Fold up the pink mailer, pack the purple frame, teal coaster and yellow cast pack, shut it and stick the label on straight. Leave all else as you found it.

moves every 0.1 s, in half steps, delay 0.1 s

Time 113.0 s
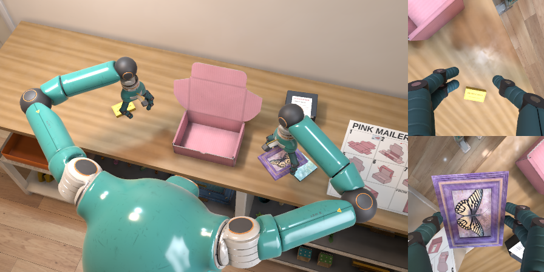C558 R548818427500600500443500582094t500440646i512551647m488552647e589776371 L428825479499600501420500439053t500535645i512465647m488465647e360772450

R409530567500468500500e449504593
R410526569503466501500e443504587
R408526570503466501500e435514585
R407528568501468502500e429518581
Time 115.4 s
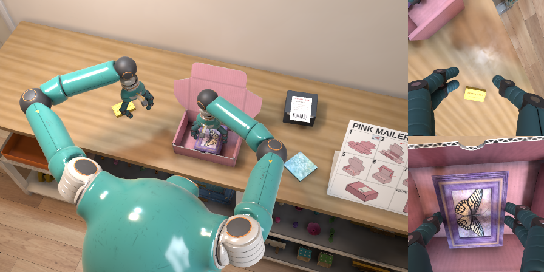C558 R493857469500600500404500527094t500440646i512551647m488552647e541793412 L428825479499600501420500439053t500535645i512465647m488465647e360772450

R503524510
hold
R501504502
hold
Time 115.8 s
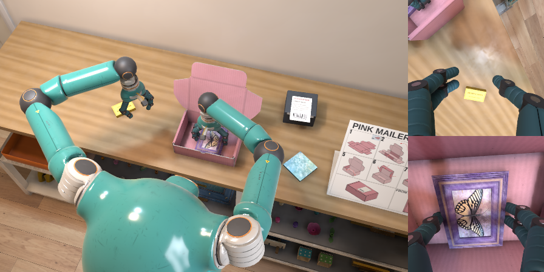C558 R493861470500600500404500527094t500440646i512551647m488552647e540795412 L428825479499600501420500439053t500535645i512465647m488465647e360772450

hold
Rt500512501i500489500m500489500
Rt500504500i500496500m500496500
Rt500499500i500501500m500501500
Rt500498500i500503500m500503500
Rt500498500i500504500m500504500
Rt500497500i500504500m500504500
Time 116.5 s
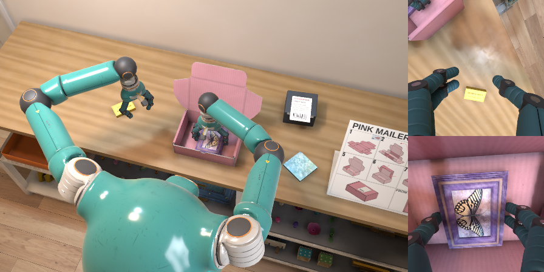C558 R493861471500600500404500527099t500437645i512553647m488554647e540795412 L428825479499600501420500439053t500535645i512465647m488465647e360772450

Rt500492500i500513500m500513500
Rt500494500i500512500
Rt500497500
Rt500501500
